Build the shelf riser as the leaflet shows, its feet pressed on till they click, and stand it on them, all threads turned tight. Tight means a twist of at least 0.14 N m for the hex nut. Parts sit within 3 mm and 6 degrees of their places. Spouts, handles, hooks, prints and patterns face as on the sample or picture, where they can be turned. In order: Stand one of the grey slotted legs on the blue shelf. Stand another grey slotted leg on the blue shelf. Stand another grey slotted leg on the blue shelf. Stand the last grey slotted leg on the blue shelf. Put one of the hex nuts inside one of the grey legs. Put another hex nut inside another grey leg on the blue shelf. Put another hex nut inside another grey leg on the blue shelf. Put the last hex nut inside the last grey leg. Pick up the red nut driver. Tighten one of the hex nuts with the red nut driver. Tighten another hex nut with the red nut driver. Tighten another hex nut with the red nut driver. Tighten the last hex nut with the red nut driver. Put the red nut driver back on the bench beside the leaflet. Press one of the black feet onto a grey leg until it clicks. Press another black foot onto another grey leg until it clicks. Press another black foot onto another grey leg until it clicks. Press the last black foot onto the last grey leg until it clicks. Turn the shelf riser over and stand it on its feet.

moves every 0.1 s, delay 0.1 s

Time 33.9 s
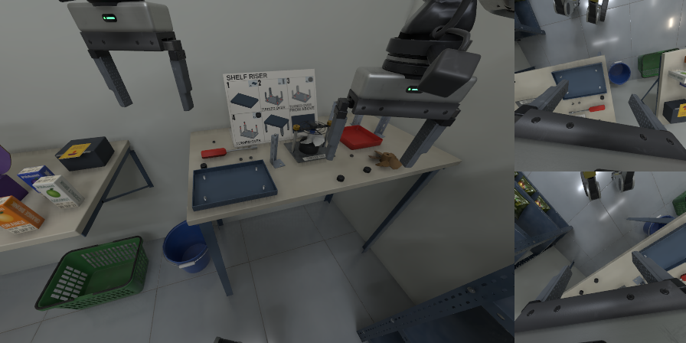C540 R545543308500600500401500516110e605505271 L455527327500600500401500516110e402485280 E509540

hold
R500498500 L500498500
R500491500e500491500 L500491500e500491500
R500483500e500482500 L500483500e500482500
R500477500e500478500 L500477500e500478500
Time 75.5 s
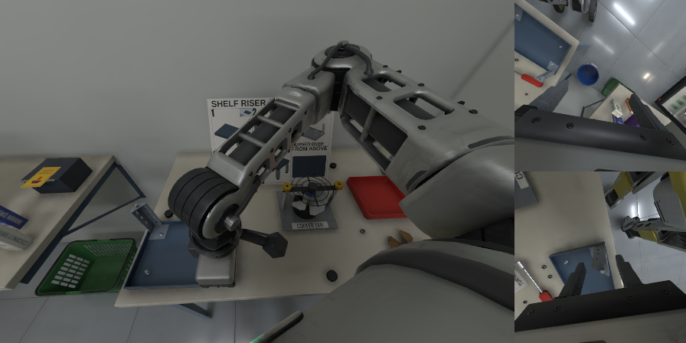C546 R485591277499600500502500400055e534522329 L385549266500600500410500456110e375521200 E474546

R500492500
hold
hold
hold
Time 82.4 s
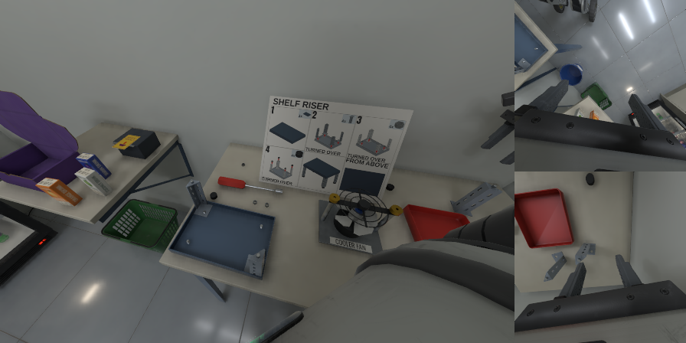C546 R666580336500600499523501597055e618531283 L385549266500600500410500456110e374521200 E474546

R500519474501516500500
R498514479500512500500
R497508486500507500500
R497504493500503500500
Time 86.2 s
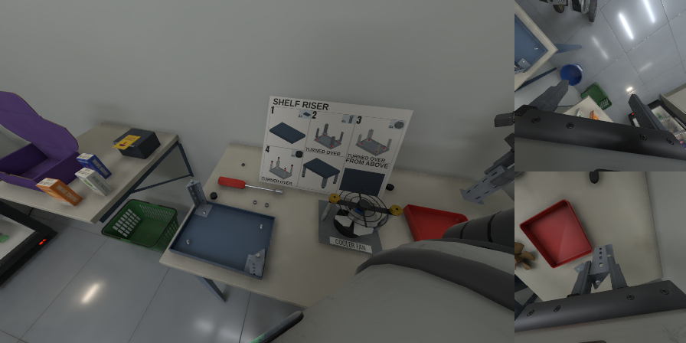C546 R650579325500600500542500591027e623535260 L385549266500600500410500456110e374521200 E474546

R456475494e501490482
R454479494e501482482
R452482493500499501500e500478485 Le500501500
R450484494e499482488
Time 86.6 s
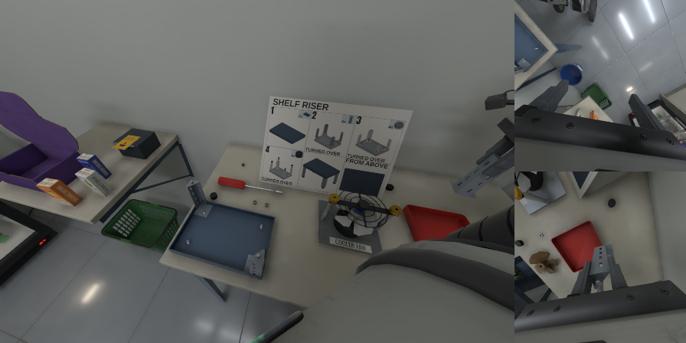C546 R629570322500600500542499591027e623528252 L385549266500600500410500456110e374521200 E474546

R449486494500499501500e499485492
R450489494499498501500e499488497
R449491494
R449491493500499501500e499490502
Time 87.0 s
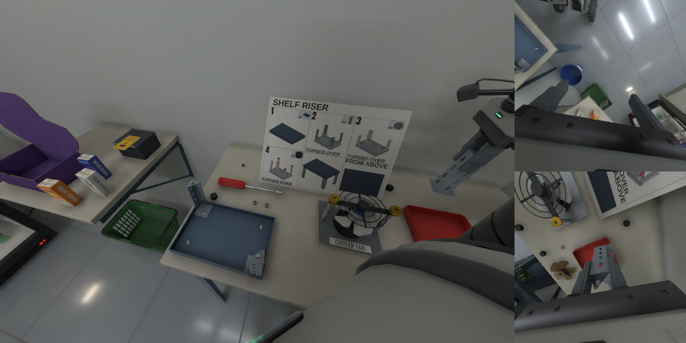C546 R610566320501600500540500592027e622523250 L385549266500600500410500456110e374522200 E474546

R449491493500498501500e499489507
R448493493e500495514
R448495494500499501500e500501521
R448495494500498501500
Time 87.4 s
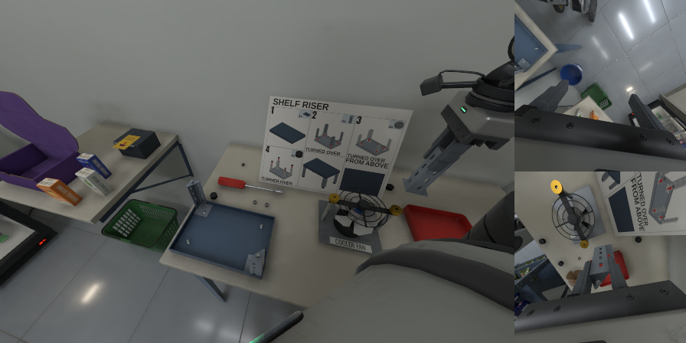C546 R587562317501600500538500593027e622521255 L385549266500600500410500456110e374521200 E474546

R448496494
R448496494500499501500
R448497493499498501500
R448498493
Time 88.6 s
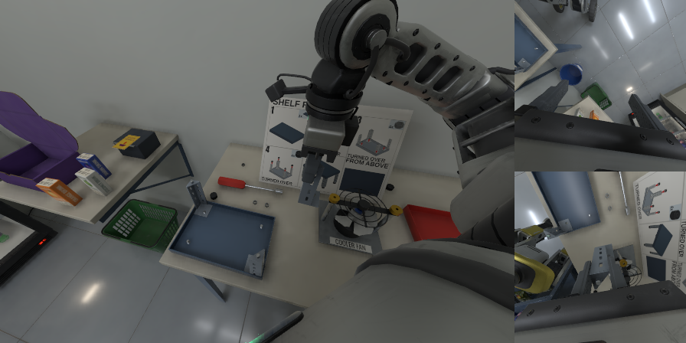C546 R519562308500600500531500595027e586530320 L385549266500600500410500456110e374521200 E474546

R449506493500498501500e449488524
R449506493e447496520
R450507493499499500500e446498515
R450509493500498500500
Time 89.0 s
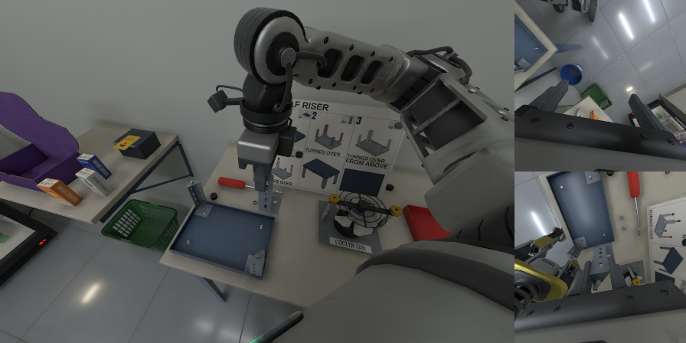C546 R494565304501600500529500596027e562526329 L385549266500600500410500456110e374521200 E474546

R450510494500498501500
R450511494
R450513494500499501500
R451516494
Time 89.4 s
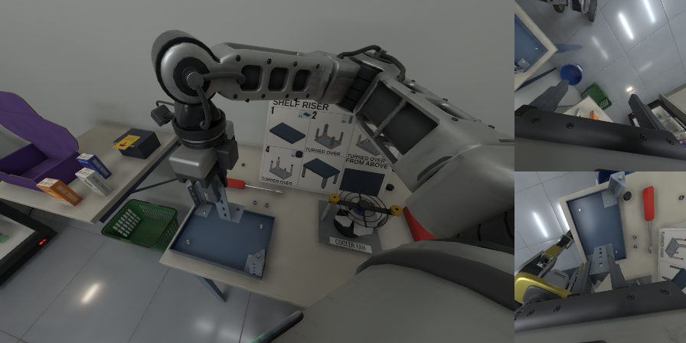C546 R472571302501600501527499596027e540527330 L385549266500600500410500456110e374521200 E474546

R453519494500499501500
R455522494
R459527495
R463530496
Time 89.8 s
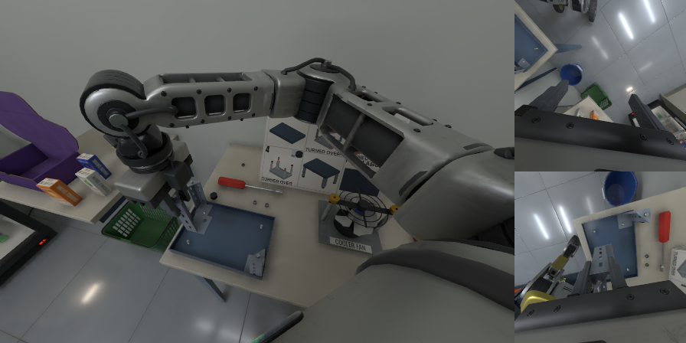C546 R453582299500600501527499596027e522531326 L385549266500600500410500456110e375521200 E474546

R472531497
R482529499
R490521500
R496512500
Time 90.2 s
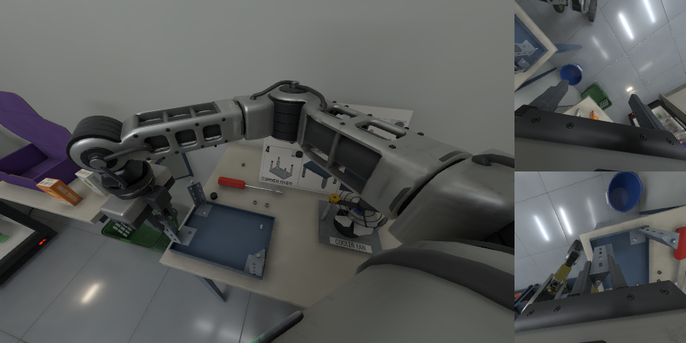C546 R446593298500600500527500596027e514537322 L385549266500600500410500456110e374521200 E474546

R499506500
hold
hold
hold
R499501500
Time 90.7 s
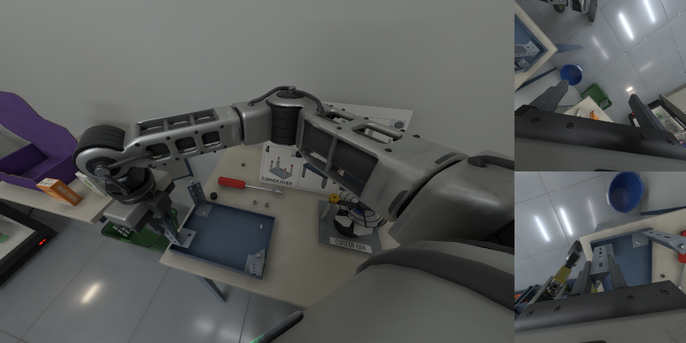C546 R446594298500600500527500596027e514538322 L385549266500600500410500456110e374521200 E474546

R497504499499500499500
R496507498
R496508498
R496507498
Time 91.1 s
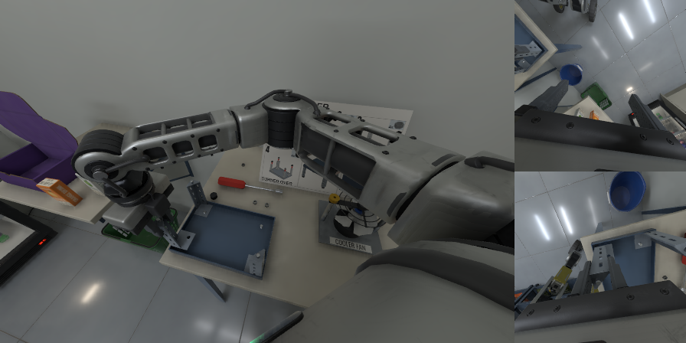C546 R444596297501600500527500596027e512540321 L385549266500600500410500456110e375521200 E474546

R496504498
R496502498
R496501498
R497502498
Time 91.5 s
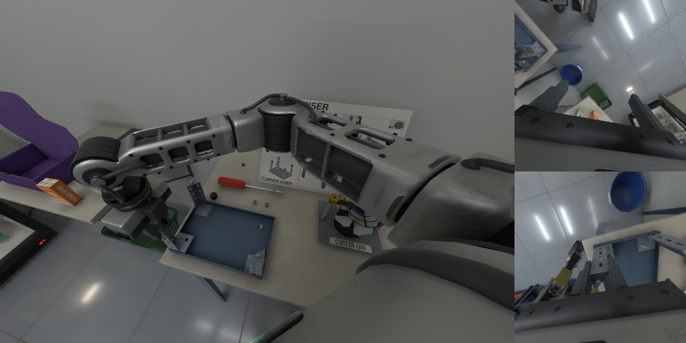C546 R443598297501600500527500596027e510540319 L385549266500600500410500456110e374521200 E474546

R498504499
R498506499
R499507500
R499506500
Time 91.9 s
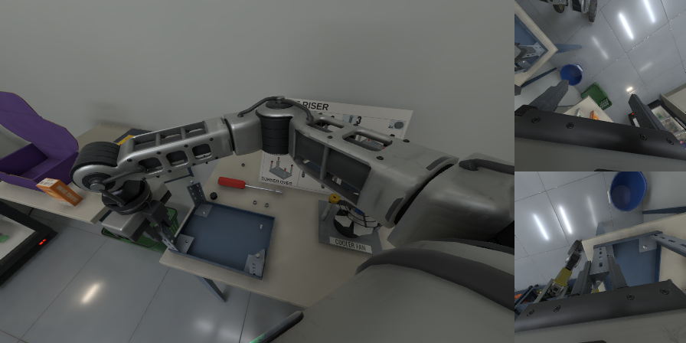C546 R442601296502600500527500596027e510542319 L385549266500600500410500456110e374521200 E474546

R499505500
hold
hold
hold
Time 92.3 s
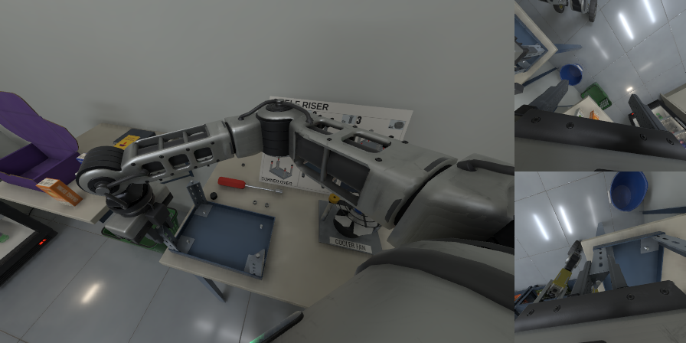C546 R442602297501600500527500596027e510542319 L385549266500600500410500456110e374521200 E474546

R499500500500500501527
hold
R499500500
hold
hold
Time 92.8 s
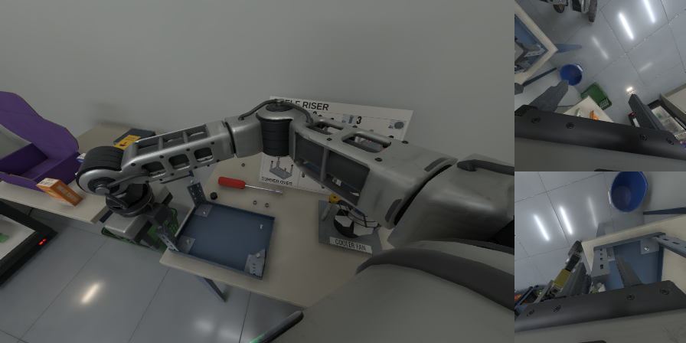C546 R442602297501600500527500596054e510542319 L385549266500600500410500456110e374521200 E474546

hold
R500499500
R500496500
R500491500
R500485500
R500480500
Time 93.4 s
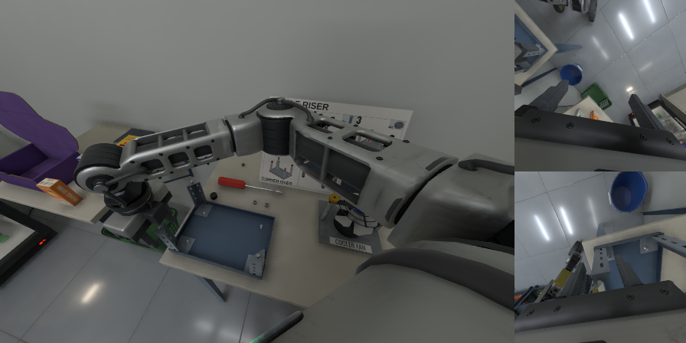C546 R442598296501600500527500596054e510540319 L385549266500600500410500456110e374521200 E474546

R500478500
R501480500
R500486500
R500492500
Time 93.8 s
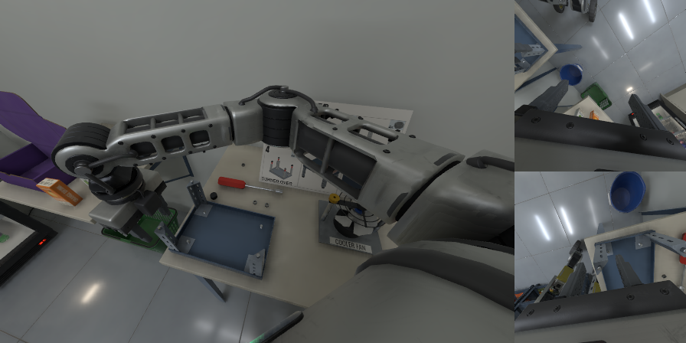C546 R442590297500600500527500596054e510536320 L385549266500600500410500456110e374521200 E474546

hold
hold
hold
B500500497
B500500490
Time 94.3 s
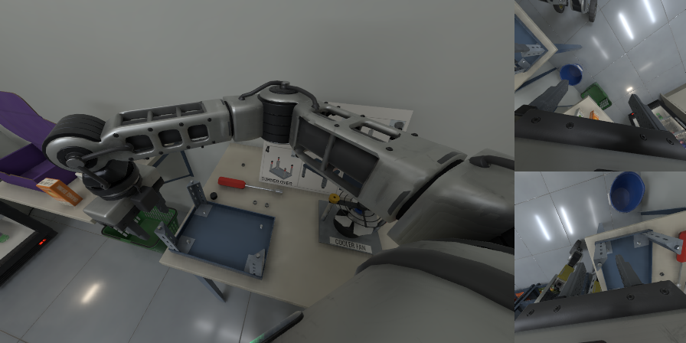C546 R442589296501600500527500596054e510536320 L385549266500600500410500456110e374521201 E474546

B500500481
L501500501 B500500470
B500500460
R501500501 B500500451
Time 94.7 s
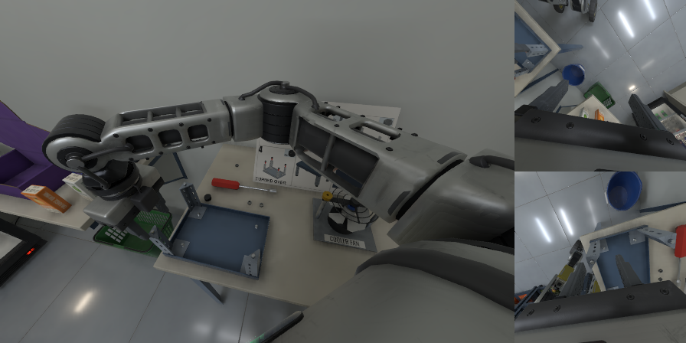C546 R442589296501600500527500596054e510536320 L385549266500600500410500456110e375521200 E474546

L500500501 B500500444
B500500437
R500500500500501500500 B500500432
B500500427
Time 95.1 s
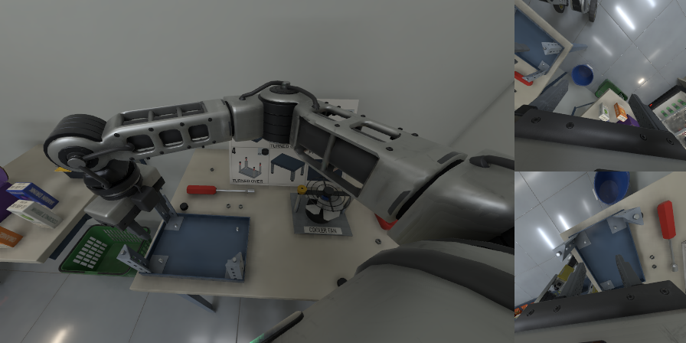C546 R442589297501600500527500596054e510536320 L385549266500600500410500456110e375521201 E474546

B500500424
B500500423
B500500423
B500500424
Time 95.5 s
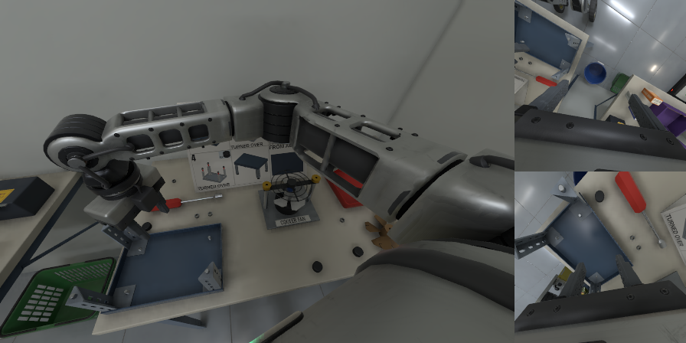C546 R442589297501600500528500596054e510536320 L385549266500600500410500456110e374521201 E474546

B500500426
B500500430
B500500436
B500500442
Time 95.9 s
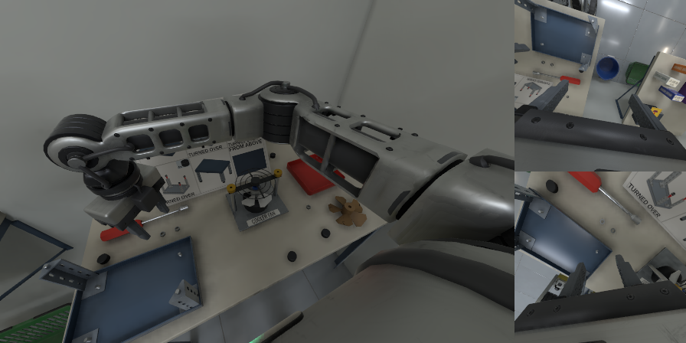C546 R442589297501600500528500596054e510536320 L385549266500600500410500456110e374521201 E474546

B500500450
B500500459
B500500468
B500500477
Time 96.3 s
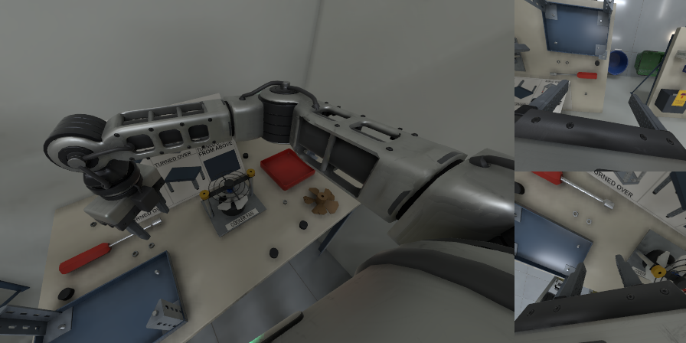C546 R442589297501600500528500596054e511536320 L385549266500600500410500456110e374521202 E474546

L500500499 B500500487
R499500499500499500500
L499500499
hold
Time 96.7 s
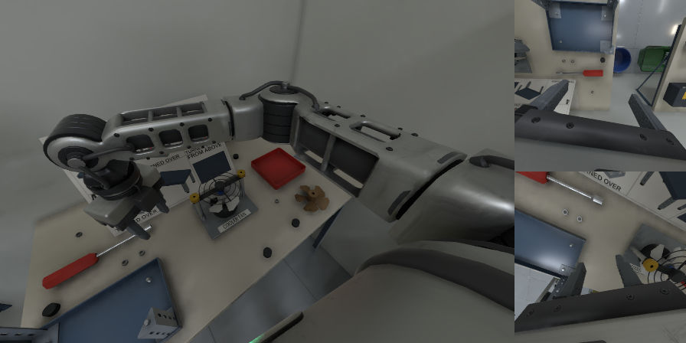C546 R442589296500600500527500596054e510536320 L385549266500600500410500456110e374521200 E474546

hold
hold
R505499505500498500500 L498500505
R512497511500496500500 L495500511
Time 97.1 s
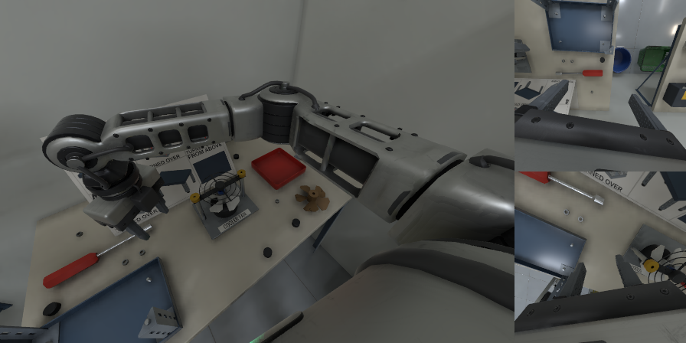C546 R442589297501600500526500596054e511536321 L385549266500600500410500456110e374521201 E474546

R521495520500494500500 L491500520
R528494527500492500500 L488500526
R532494532500490500500 L486500529
R535494533500489500500 L487500528
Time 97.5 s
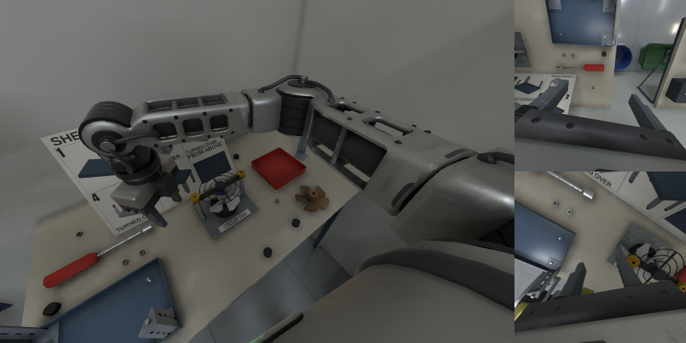C546 R454586308500600500514500599054e524534327 L379549277500600500410500456110e374520210 E474546

R536495533500490500500 L490500521
R536496534500490500500 L493500513
R535497534500489499500 L497500506
R535497534500489499500
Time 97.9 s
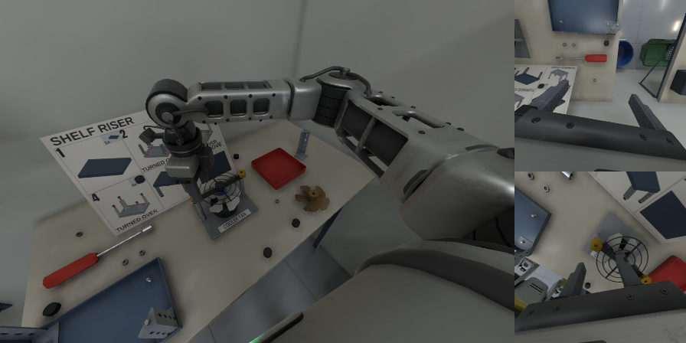C546 R470585323500600500497500600054e542533330 L376549284500600500410500456110e375519217 E474546

R536498534500489500500 L500500500
R536498534500489500500
R536499534500489500500
R535499534500490500500
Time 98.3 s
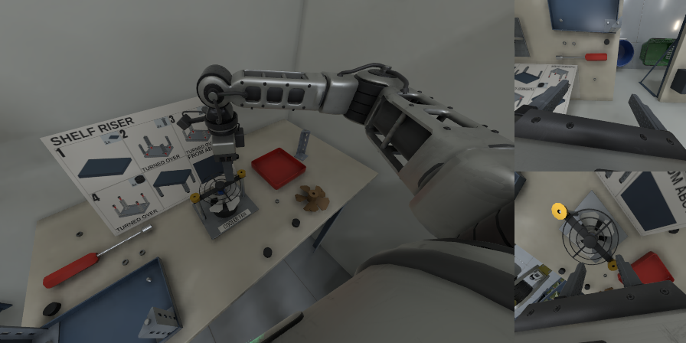C546 R486584339500600500481500598054e558533330 L376549284500600500410500456110e375519217 E474546

R535499534500490499500
R536499534500489499500
R536500534500489500500
R536501534500489500500
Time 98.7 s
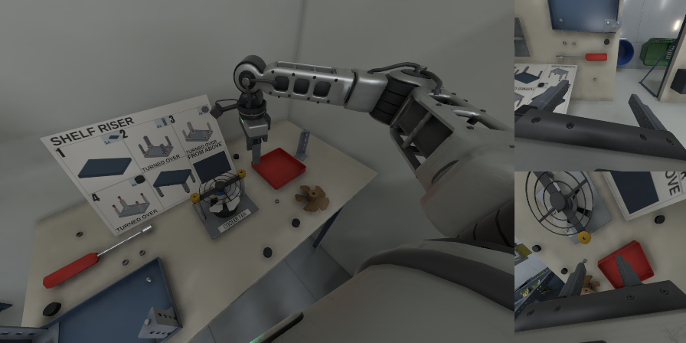C546 R503583354500600499465501594054e570532328 L376549284500600500410500456110e375519217 E474546

R535501534501489500500
R535501534501489500500
R535501534500489500500
R536501534500489500500
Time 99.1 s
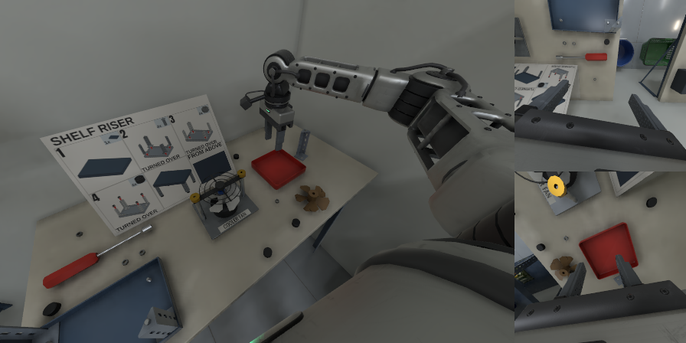C546 R516584367500600500452500588054e576532325 L376549284500600500410500456110e375519217 E474546

R536502534501489500500
R536502534501489499500
R535503534500489499500
R534504534500489500500
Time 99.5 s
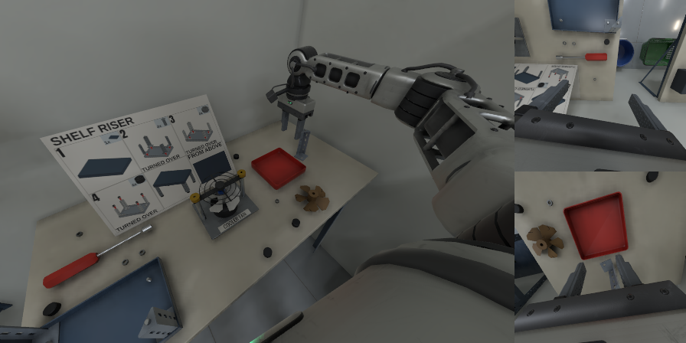C546 R533584382500600500438500578054e576532325 L376549284500600500410500456110e375519217 E474546

R533504533501490500500
R530504530501490500500
R522503522501492500500
R514503514500495499500
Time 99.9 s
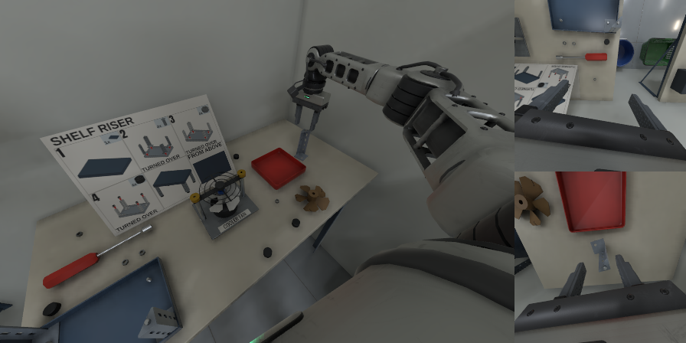C546 R548587396499600500426500568054e569532328 L376549284500600500410500456110e375519216 E474546

R507501507
hold
R500500500501500500500
hold
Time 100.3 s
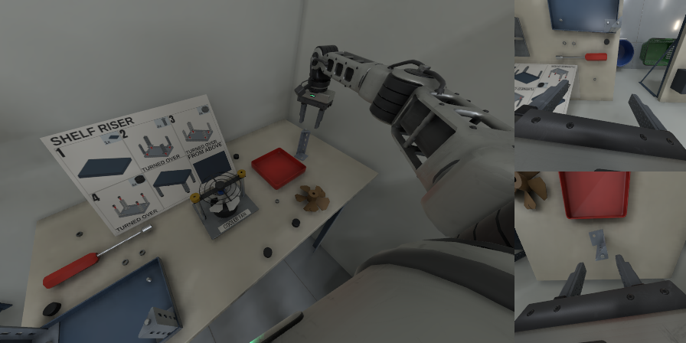C546 R549587398500600499425501566054e567532328 L376549284500600500410500456110e375519217 E474546

hold
hold
hold
R500504500
R500509501
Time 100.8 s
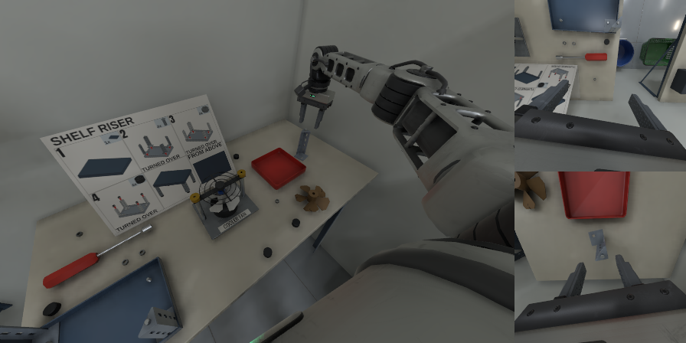C546 R549588398500600500425500566054e567533328 L376549284500600500410500456110e375519217 E474546

R499515501
R499520501
R499523501
R499523500
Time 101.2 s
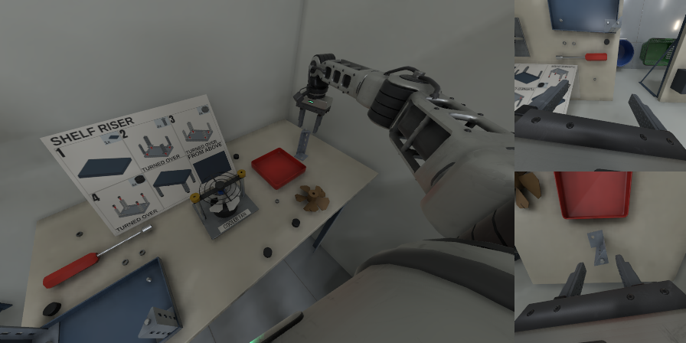C546 R549595399500600500425500566054e565536329 L376549284500600500410500456110e375519217 E474546

R500519500
R501514500
R500508500
R499503500
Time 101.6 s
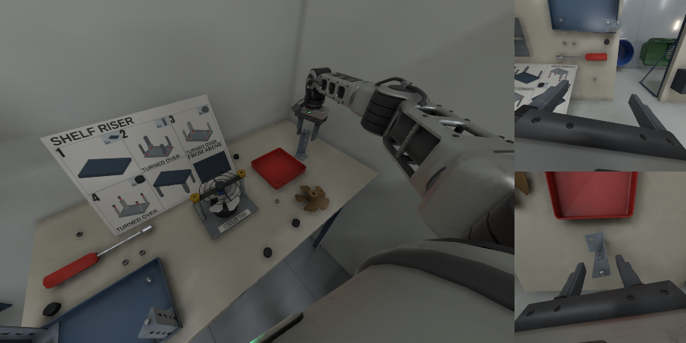C546 R549602399500600500425500566054e564539328 L376549284500600500410500456110e375519216 E474546

hold
R500500500500500500460
R500500501500500500460
R500500501500500500463
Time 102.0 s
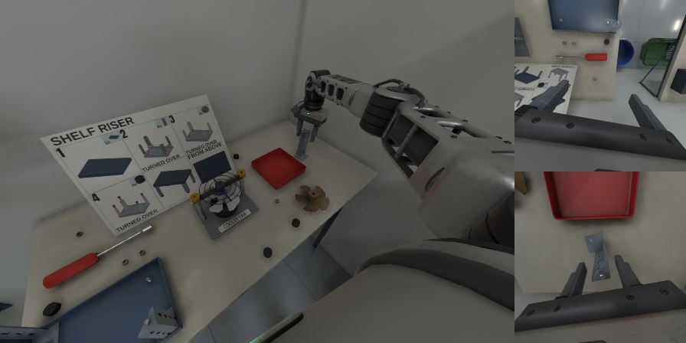C546 R549603399500600500425500566027e563539329 L376549284500600500410500456110e375519217 E474546

R500500500
hold
hold
R500496500
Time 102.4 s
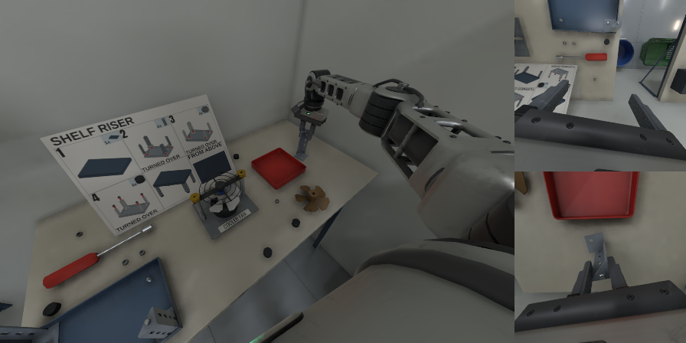C546 R549603399500600500425500566027e564539329 L376549284500600500410500456110e375519216 E474546

R500489499
R498478498
R495468495
R490461489
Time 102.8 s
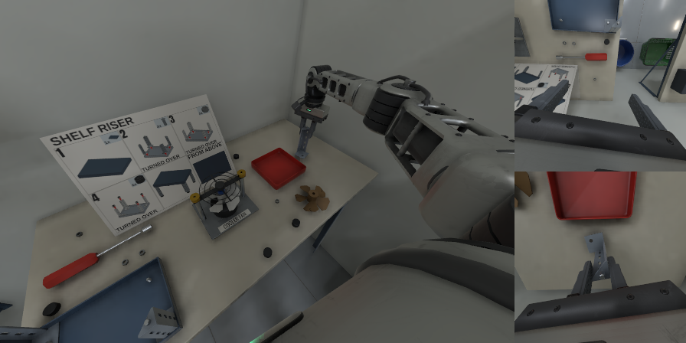C546 R548594398500600500425500566027e567535328 L376549284500600500410500456110e375519216 E474546

R485459484
R479462479
R475467474
R472472471499501500500e511488496 Le500501500
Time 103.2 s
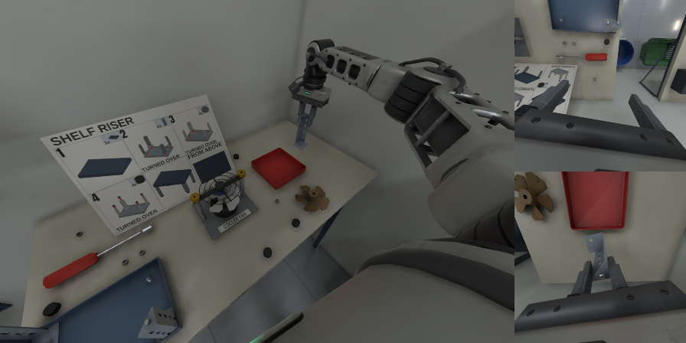C546 R539577389500600500425500566027e575529326 L376549284500600500410500456110e375519217 E474546

R470475469499502501500e507489497
R468479467500502501500e505492498
R467482467500502500500
R467485466499503500500
